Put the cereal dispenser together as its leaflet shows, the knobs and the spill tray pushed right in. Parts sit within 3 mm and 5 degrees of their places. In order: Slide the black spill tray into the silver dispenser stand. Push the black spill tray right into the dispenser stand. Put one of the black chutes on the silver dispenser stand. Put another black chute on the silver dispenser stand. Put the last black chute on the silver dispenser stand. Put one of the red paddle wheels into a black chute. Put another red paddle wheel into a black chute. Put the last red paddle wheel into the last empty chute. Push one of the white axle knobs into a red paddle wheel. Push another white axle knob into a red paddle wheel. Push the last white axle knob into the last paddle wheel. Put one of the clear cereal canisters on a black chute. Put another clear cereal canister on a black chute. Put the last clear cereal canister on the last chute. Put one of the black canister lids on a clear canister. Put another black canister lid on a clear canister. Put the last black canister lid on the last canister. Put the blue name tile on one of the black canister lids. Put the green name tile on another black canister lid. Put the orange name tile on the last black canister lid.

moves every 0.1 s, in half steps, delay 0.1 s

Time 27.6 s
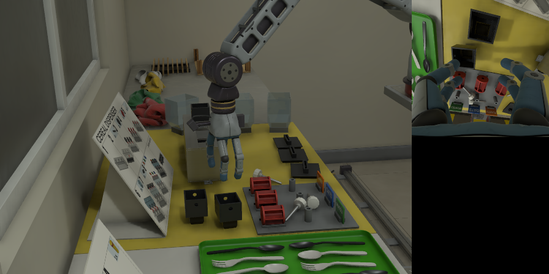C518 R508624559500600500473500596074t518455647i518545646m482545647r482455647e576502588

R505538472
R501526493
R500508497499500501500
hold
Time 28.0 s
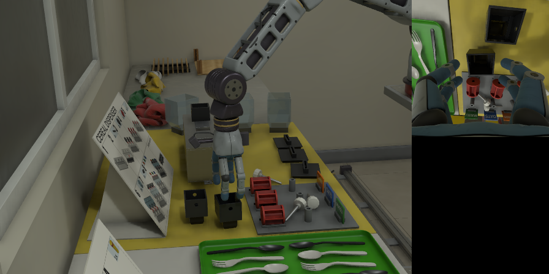C518 R509631550501600500482500598074t518455647i518545646m482545647r482455647e575509583

hold
hold
hold
R502524504500502500500
R502546507
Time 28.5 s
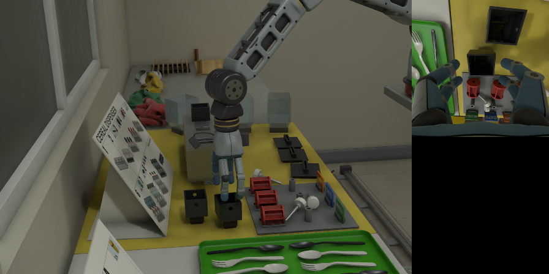C518 R509631550500600500482500598074t518455647i518545646m482545647r482455647e575509583

R500554506501502499500
R499540501
R500524500
hold
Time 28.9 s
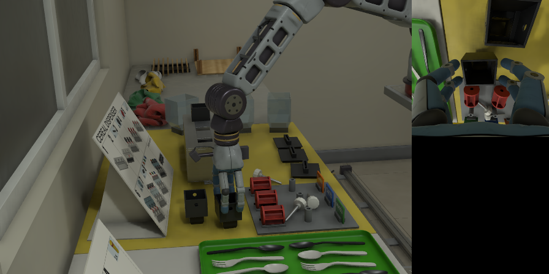C518 R509640551501600500484500599074t518455647i518545646m482545647r482455647e573515583

hold
Rt500502500i500498500m500498500r500502500
Rt500505500i500495500m500495500r500505500
Rt500505500
Rt500505500i500495500m500495500r500505500
Rt500505500i500495500m500495500r500505500
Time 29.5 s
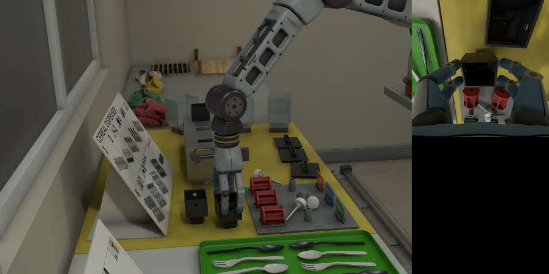C518 R509641551500600500484500599066t518459647i518541646m482541647r482458647e573516582

Rt500505500i500495500m500495500r500505500
Rt500505500i500495500m500495500r500505500
Rt500502500i500497500m500497500r500503500
Rt500507498i500489498m500489498r500511498
Rt500513497i500480496m500481496r500519496
R500496500t500515497i500478495m500478495r500521495
R500478500i500479496
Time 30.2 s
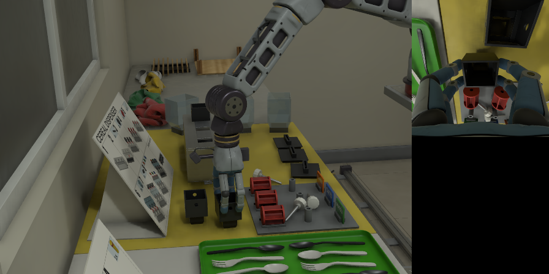C518 R509641551500600500484500599057t518464646i518537646m482537646r482463646e573516582

R500452503r500520496
R499422510500496500500
R496402524500490500500
R491396550500480500500
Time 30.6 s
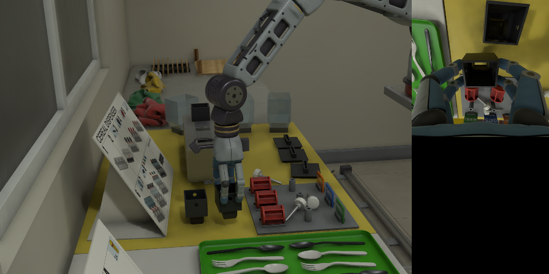C518 R509632552500600500483500599056t518464646i518537646m482536646r482464646e574509584

R488406577500472500500
R486432602500464500500
R484456615501458499500
R482476624501454499500
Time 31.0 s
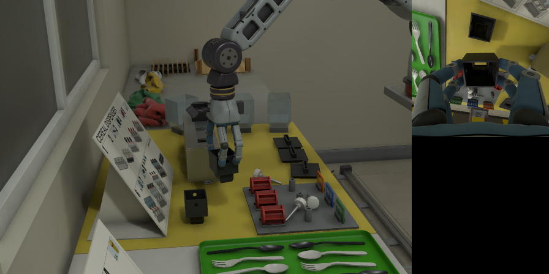C518 R507614565500600500465500594056t518464646i518537646m482536646r482464646e578495594

R481486628501452499500
R481490631500450500500
R481492628500450500500
R481492628501452501500
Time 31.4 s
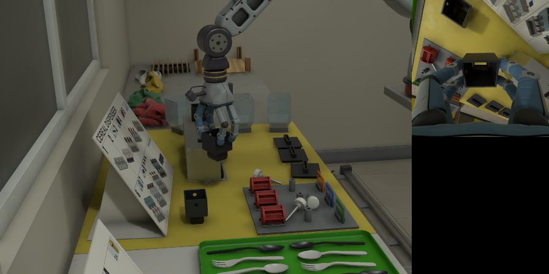C518 R504610591500600500436500577056t518464646i518537646m482536646r482464646e576490608

R481492628503452500500
R481490628503452500500
R482492626500452500500
R482492626500452500500
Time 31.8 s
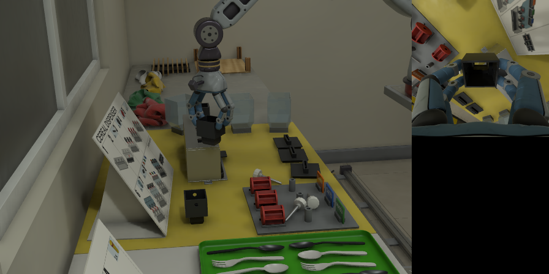C518 R500608617500600500414500552056t518464646i518537646m482536646r482464646e575488622

R481492628500450500500
R481492628503450500500
R482494626503452500500
R483500614500458500500
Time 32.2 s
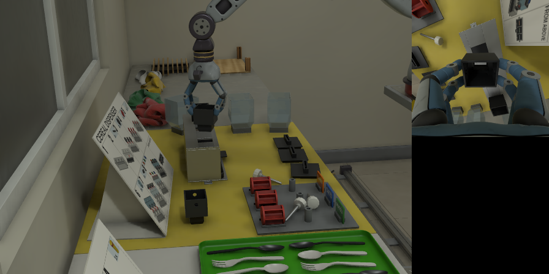C518 R496607642500600500402500520056t518464646i518537646m482536646r482464646e574490636

R487512595500464500500
R492526561500476500500
R496530527
R499522504
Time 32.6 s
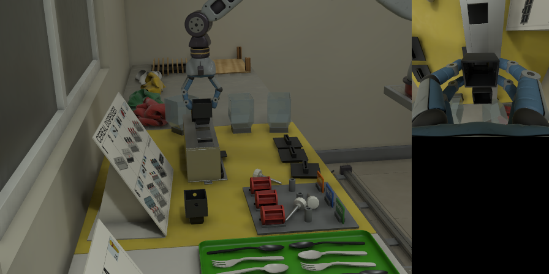C518 R494609662500600499400500495056t518464646i518537646m482536646r482464646e572495646

R500508500503500500500
hold
hold
R500510500499498501500
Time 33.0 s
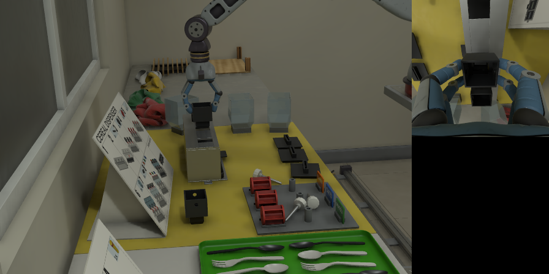C518 R494612663501600500400501494056t518464646i518537646m482536646r482464646e571497647

R501520499499496501500
R501530499
R500530497
R499530499
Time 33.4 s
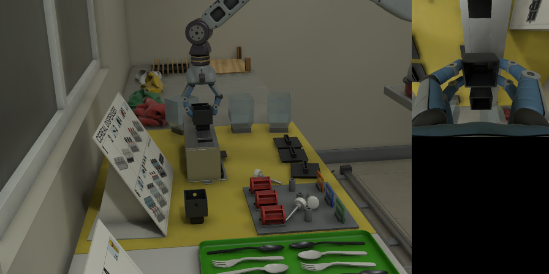C518 R494615662500600500400500492056t518464646i518537646m482536646r482464646e570499647

R500522500
R500514500
hold
hold
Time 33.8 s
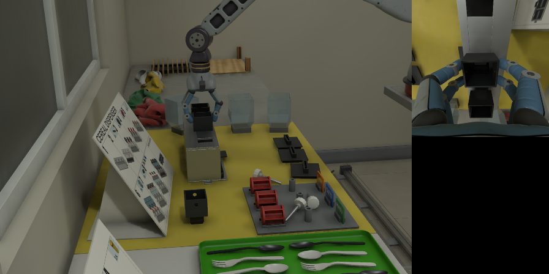C518 R494620662500600500400500492056t518464646i518537646m482536646r482464646e569502647

hold
Rt500507499i500489499m500489499r500510499
Rt500500499i500499500m500499500r500501500
Rt500499500i500501500m500501500r500499500
hold
Rt500499500i500501500m500501500r500499500
Ri500501500m500501500
Rt500496500i500504500m500504500r500496500
hold
Ri500502500r500497500
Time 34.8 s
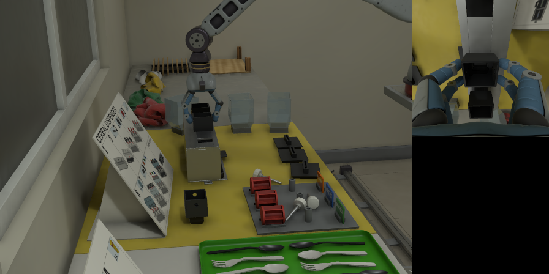C518 R494620662500600500400500492063t518461646i518540646m482539646r482461646e569502647

Rm500501500r500499500
R500488500
R500466500
R500444486
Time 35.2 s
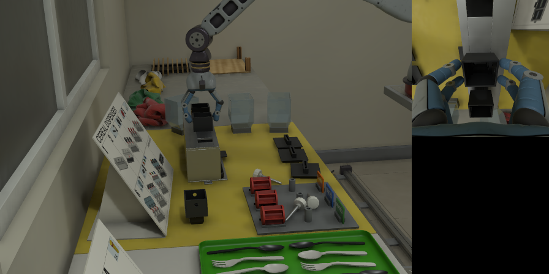C518 R494618662500600500400500492068t518458646i518542646m482542646r482458646e569501647

R498428462
R497440428
R497474398
R497510378
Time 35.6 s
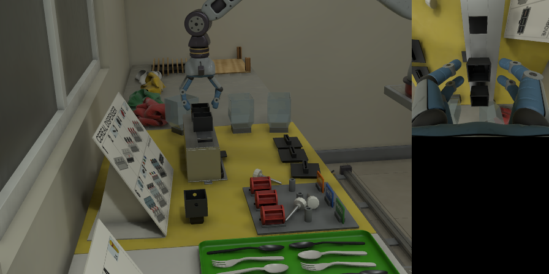C518 R493606652500600500400500492068t518458646i518542646m482542646r482458646e572494642

R494524373
R494526373
R494526373
R495524374
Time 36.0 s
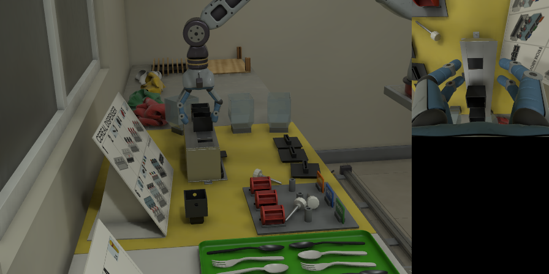C518 R492611627500600500400500492068t518458646i518542646m482542646r482458646e571495629

R495526374
R495524374
R495526374
R495524374
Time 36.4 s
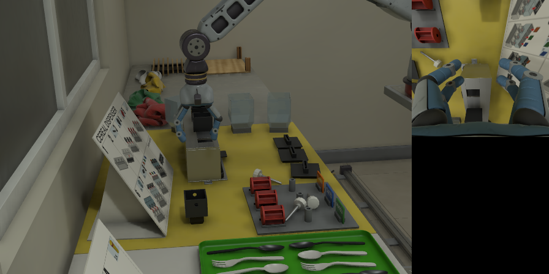C518 R491616602500600500400500492068t518458646i518542646m482542646r482458646e569500615

R495526374
R494524373
R495526374
R496528383
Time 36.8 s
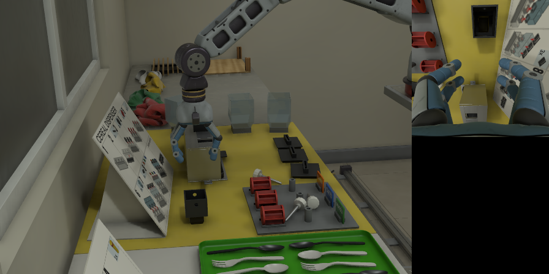C518 R490621576500600501400500492068t518458646i518542646m482542646r482458646e568509601

R496536400
R497540428
R498540462
R498530487
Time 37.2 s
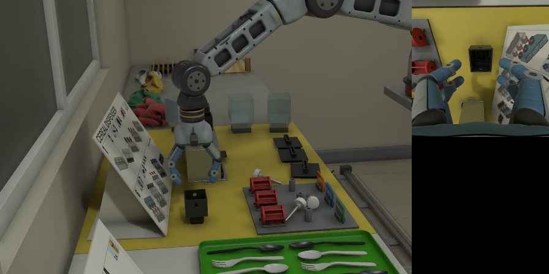C518 R489627559500600501400500492068t518458646i518542646m482542646r482458646e567522590

hold
R500504500
hold
R500500500500502500500
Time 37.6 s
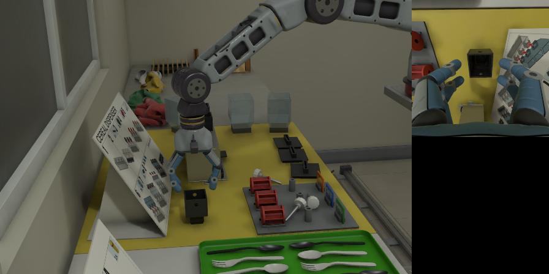C518 R489631557500600500400500492068t518458646i518542646m482542646r482458646e567525589

hold
hold
R500524503
R499544507
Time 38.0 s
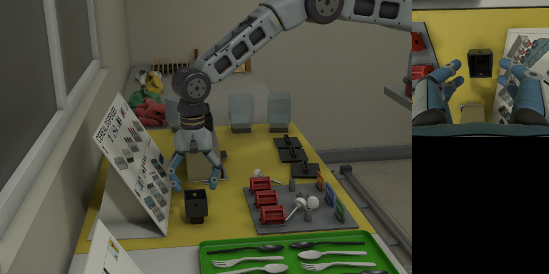C518 R489631557500600500400500493068t518458646i518542646m482542646r482458646e567525589

R499554507499498499500
R499540501
R500526500
hold
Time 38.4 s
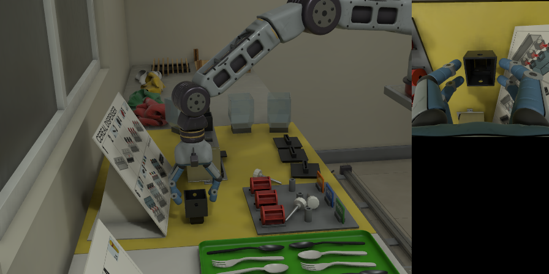C518 R489640558501600500400501492068t518458646i518542646m482542646r482458646e565532589

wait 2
Rt500502500i500498500m500498500r500502500
Rt500505500i500495500m500495500r500505500
hold
Rt500505500i500495500m500495500r500505500
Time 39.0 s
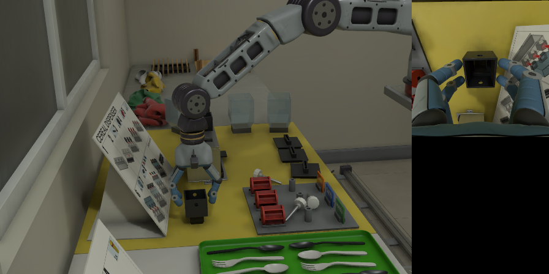C518 R489641558500600500400500492062t518461646i518539646m482539646r482461646e565533589

Rt500505500i500495500m500495500r500505500
Ri500495500m500495500r500505500
Rt500504500i500495500m500495500r500505500
Rt500502500i500497500m500497500r500503500
Rt500507499i500489498m500489498r500511498
Rt500513497i500481496m500482496r500518496
R500496500t500515497i500479495m500479495r500521495
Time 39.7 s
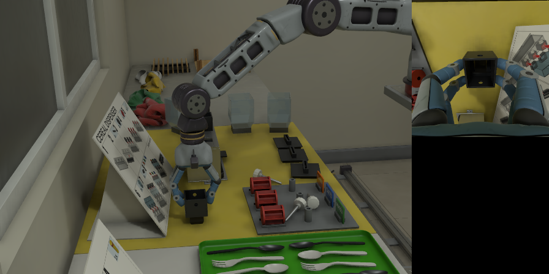C518 R489641558500600500400500492052t518466646i518534646m482534646r482466646e565533589

R500476500
R502452504500498500500
R502424521500488500500
R503412547500474500500
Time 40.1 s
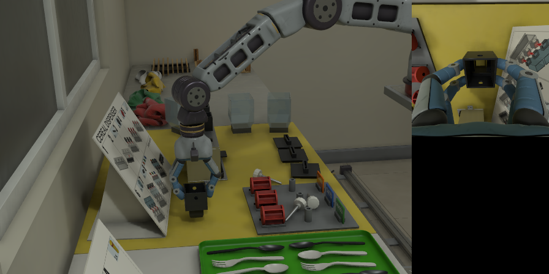C518 R489635558500600500400500491050t518467646i518534646m482533646r482467646e566529589

R506418580500454500500
R510436606500438500500
R509452621500430500500
R509456624501428501500
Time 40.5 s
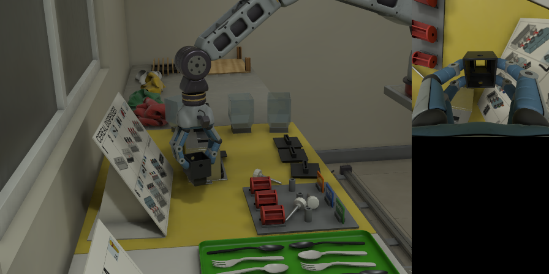C518 R490620576500600499409500458050t518467646i518534646m482533646r482467646e568511598

R510460626503426500500
R510458626503426500500
R509460624501426499500
R509458624500426500500
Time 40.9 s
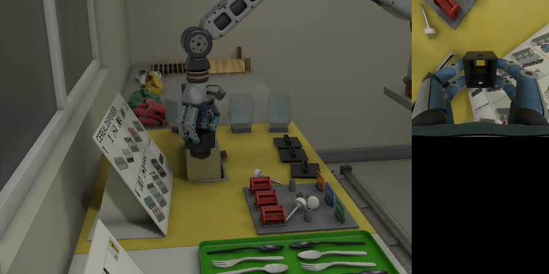C518 R492611601500600500441499419050t518467646i518534646m482533646r482467646e570498612

R510460626501426499500
R510466623503428500500
R510494606503436500500
R505522585500450500500
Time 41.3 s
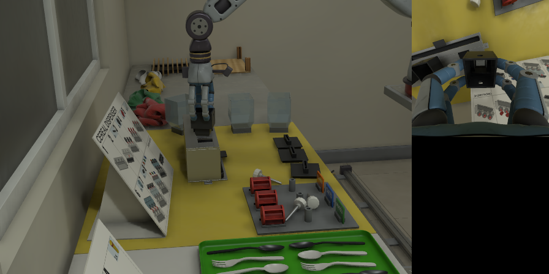C518 R495604626500600500488500401050t518467646i518534646m482533646r482467646e573490625

R504542551501470499500
R502538521
R501522501500496500500
R500510500500500500500
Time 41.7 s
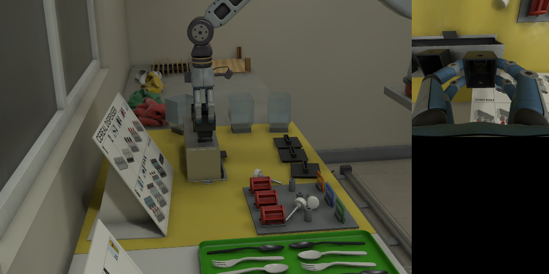C518 R495610635500600500506500400050t518467646i518534646m482533646r482467646e572492632

hold
hold
R500510497
R498520496
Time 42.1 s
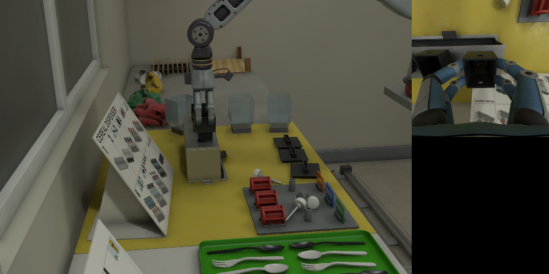C518 R495612635500600500506500400050t518467646i518534646m482533646r482467646e572493632

R498530496
R499530499500498500500
R500530500
R500526500
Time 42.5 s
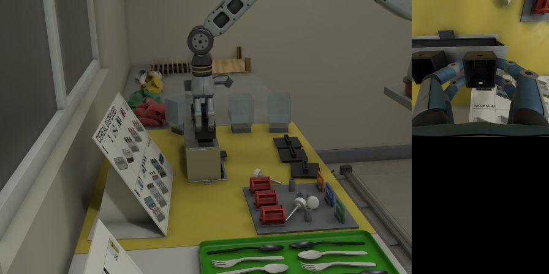C518 R495617634500600500507500400050t518467646i518534646m482533646r482467646e570496631

R500514500
hold
hold
hold
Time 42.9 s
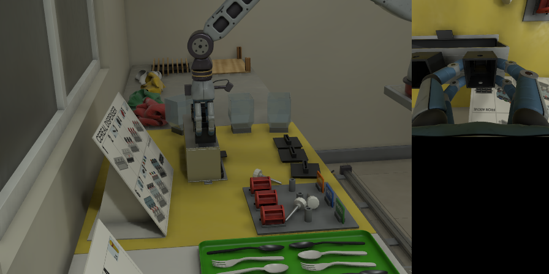C518 R495620634500600500507500400050t518467646i518534646m482533646r482467646e569498631

Rt500507498i500490498m500490498r500510498
Rt500500501i500499500m500499500r500501500
Rt500499500i500501500m500501500r500499500
hold
Rt500500499i500501500m500501500r500499500
Rt500499500i500501500m500501500
Rt500495500i500505500m500505500r500496500
Rt500494500r500495500
Rt500496500r500496500
